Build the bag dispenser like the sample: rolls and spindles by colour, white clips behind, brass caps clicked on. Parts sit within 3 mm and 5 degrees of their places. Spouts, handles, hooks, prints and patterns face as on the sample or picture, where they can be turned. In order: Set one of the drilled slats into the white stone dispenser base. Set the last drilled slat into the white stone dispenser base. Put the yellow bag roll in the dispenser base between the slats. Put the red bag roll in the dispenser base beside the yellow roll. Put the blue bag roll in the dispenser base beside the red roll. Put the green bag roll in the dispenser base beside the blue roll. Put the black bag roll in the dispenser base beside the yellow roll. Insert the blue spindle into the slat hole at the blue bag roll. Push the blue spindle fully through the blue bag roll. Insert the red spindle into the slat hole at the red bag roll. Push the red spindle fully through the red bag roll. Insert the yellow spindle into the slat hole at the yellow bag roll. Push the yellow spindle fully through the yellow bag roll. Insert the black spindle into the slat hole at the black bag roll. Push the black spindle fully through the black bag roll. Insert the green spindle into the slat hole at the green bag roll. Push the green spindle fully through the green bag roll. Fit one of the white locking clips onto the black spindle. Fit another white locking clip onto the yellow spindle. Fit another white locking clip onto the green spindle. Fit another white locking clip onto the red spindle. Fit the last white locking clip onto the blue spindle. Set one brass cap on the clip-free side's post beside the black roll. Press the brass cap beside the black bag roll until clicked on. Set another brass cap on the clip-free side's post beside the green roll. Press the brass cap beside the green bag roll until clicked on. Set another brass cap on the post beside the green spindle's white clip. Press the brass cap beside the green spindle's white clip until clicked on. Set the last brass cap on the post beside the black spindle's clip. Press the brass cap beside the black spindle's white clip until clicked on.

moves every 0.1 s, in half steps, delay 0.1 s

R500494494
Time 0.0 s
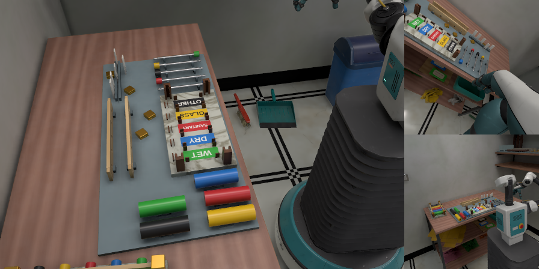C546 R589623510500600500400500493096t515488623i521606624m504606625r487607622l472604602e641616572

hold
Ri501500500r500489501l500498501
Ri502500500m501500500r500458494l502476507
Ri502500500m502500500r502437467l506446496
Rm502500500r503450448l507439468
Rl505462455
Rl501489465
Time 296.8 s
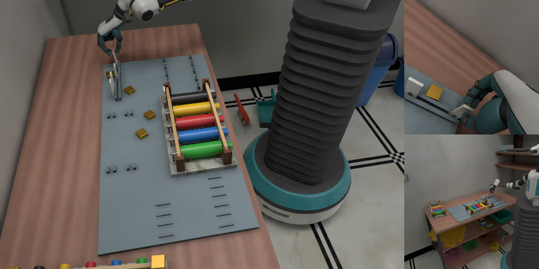C546 R416677532500600500401500488010t515534624i524558625m507559626r490540566l478539559e515624567

R504494498t500504500i500496500m500495500
Rt500504500i500495500m500495500
R503498500t500499500m500495500
Rt501506498i499497499m499497498
Rt501514494i498495497m499496496r500500497l501500498
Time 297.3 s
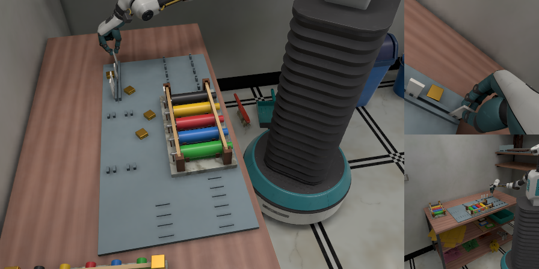C546 R416676532500600500401500488002t515535625i524552626m506553626r490540566l478539559e515624567

Rt502521492i498494497m499494496
Rt502518493r500500497l501501497
Ri498492497r500500497
Rm500492496l500500498
R504484498r500500497l500500498
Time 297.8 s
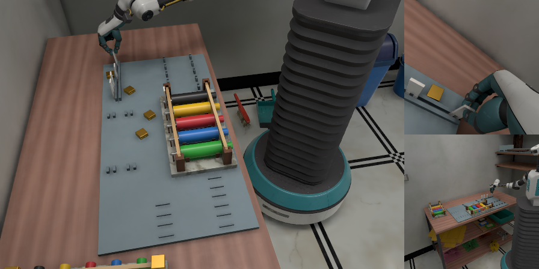C546 R416677532500600500401500488000t515538624i524552625m506554625r490540561l479540555e515624567

R507462495
R518448482r500501497l500501498
R536448458
R554460431499500502500i497491496r500501498l500501498
R564472413500498503500
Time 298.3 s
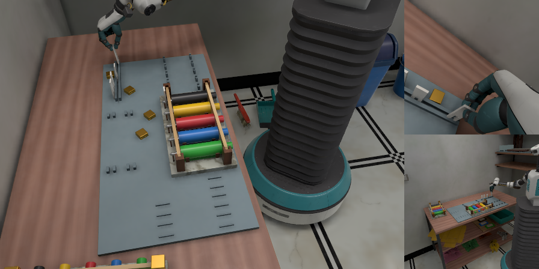C546 R420668526500600500401500488000t515538623i524553625m507554625r490541558l478541553e515623571

R570484407500496503500
R569486404r499501499l500501499
R569488404499498502500
R569486404499498502500
R569486404r500502499
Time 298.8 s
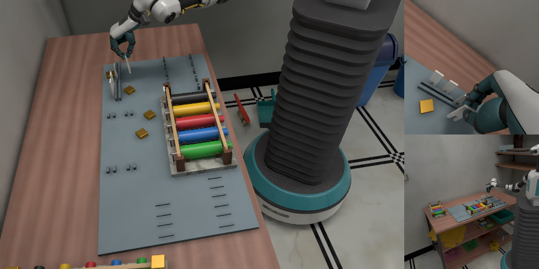C546 R438664500497600499401497486000t515538624i523552625m507554625r490542556l478542551e522634558

R569486404500498500500
R571488405502498501500
R571488405500496503500
R571486405
R570486407499498502500
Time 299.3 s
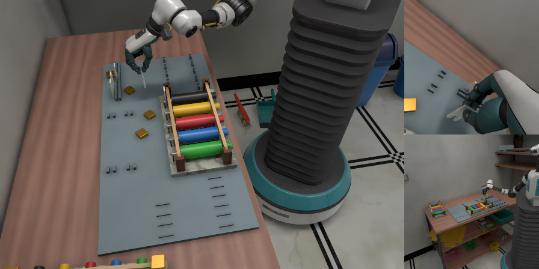C546 R453662478496600499401496484000t515538624i523552625m507554625r490543556l478542551e534642534

R566486411
R562488416
R553488429499498502500
R540492447
R526494470500498503500
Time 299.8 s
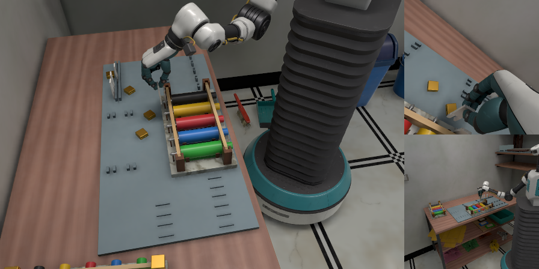C546 R468660457495600499402495483000t515538624i523552625m507554625r490543556l478542551e545641517

R512494486
hold
hold
hold
hold
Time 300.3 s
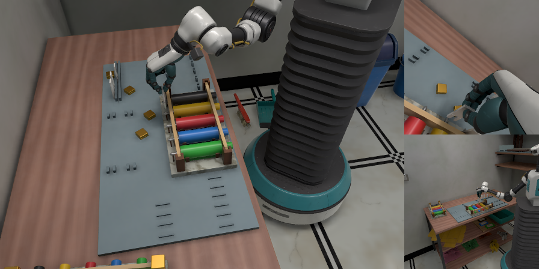C546 R469659454494600499402494483000t515538624i523552625m507554625r490543556l478542551e547641515

hold
R512502505499504502500t503520492i498490496m498491495
R518508507498506506500t503521491m498490495
R516518506t503522491i498489495m499490495
R509526502
R504528501
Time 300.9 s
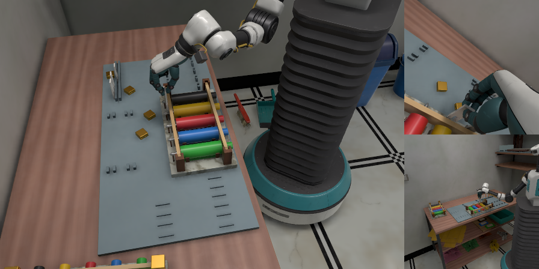C546 R472663455492600498401492485000t515539624i524552625m506553625r490543556l478542551e550644517

R502526501
R502518501
R504512501
R504506501
R504506501
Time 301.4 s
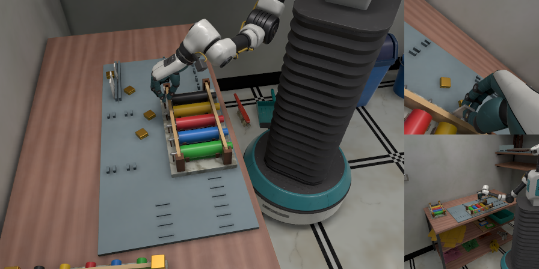C546 R472668455492600498401492485000t515539624i524552625m506553625r490543556l478542551e551645518

R504506501
R504508501
hold
hold
hold
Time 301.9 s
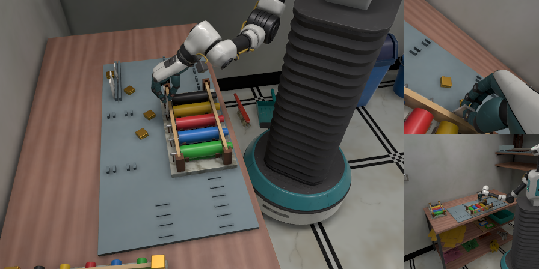C546 R472669455491600498401491485000t515539624i524552625m506553625r490543556l478542551e551645518

R496508499503500490500
R490512499506498481500t502520492i497490496
R490514499504498483500
R497516500502500489500
R503516503m499491496
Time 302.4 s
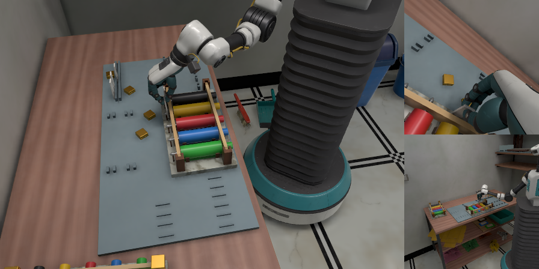C546 R470671455501600500401501485000t515539624i524552625m506553625r490543556l478542551e547642516

R506514502
hold
hold
hold
R509508502500500506500
R511510502499500510500
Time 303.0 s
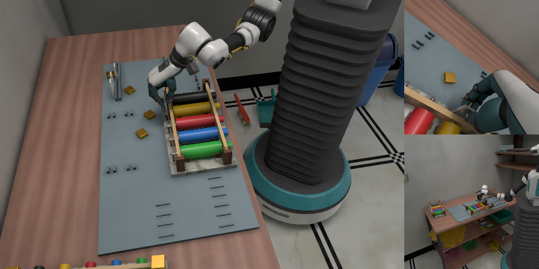C546 R470672455501600500401501485000t515539624i524552625m506554625r490543556l478542551e547643517

R513512503498500514500
R513512503497500513500
hold
Rt503519493
R503510503503500500500
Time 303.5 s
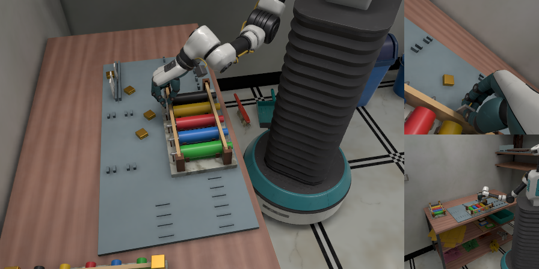C546 R472673455492600497402491485000t515539624i525552625m506554625r490543556l478542551e551646519

hold
hold
hold
R504504501
R503496503
hold
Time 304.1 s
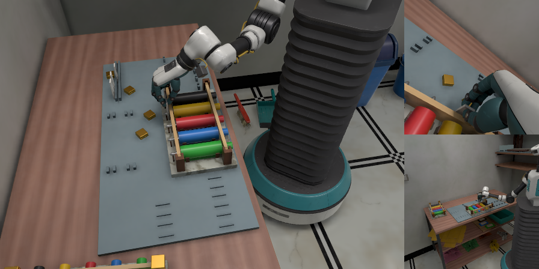C546 R472672455492600498402491485000t515539624i525552625m506554625r490543556l478542551e551646519

Rt502514495i497492497m500493497
R504496501t500505498i499497499m500498499
Rt500499500i500501500m500501500
Rt500497500i501503500m500503500
Rt500496500i500505500m500505500
